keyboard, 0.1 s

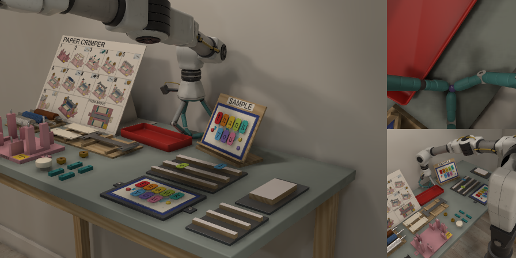R -8 530 1561, 0 100 -1, 63 1 77, 10, tips 0 -11 168, 10 5 167, -10 5 167. Base. Camera 510, 0 29 96, 100 0 0

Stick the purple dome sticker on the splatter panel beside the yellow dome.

> d1 w1 x2 thumb 0 3 -1 index -2 -1 0 middle 2 -1 0
